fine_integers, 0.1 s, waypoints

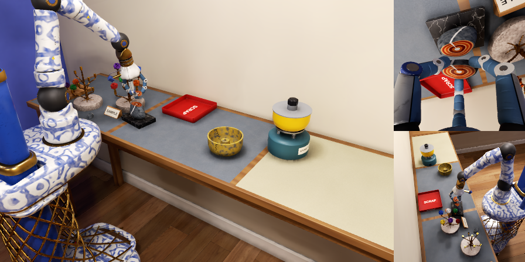R 430 -76 994, 19 -4 -98, 83 54 13, 38, tips 0 -26 146, 22 13 146, -26 14 147. Base. Camera -694 -1073 1631, 74 45 -50, 50 -86 -3
42985,-7634,99401,14147,25917,773,3830,0,-2553,14585,2228,1334,14631,-2628,1438,14667,0,0,0

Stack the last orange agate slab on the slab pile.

42263,-7415,98565,13012,27322,325,2419,0,-2217,14469,1555,1367,14431,-1632,960,14336,3,0,0
